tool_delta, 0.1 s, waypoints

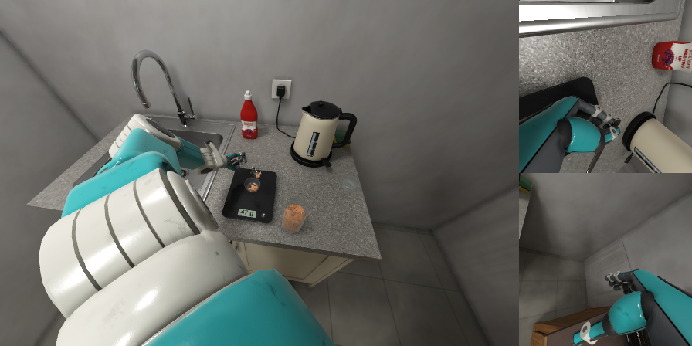R 398 124 -48, 0 100 0, 84 0 54, 63, tips 10 -8 81, 14 69 82, 3 70 83, -8 70 80, -19 69 68. L -60 431 452, 81 -2 59, 9 -98 -15, 0, tips 11 -26 82, 14 -35 83, 3 -33 83, -8 -30 80, -17 -30 72. Head 54 49. Camera 542, 0 76 65, 100 0 0

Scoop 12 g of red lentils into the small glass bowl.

R500500500 L523480495500502502500t501489496i499507497m499504498r500502498l500500500 E495500
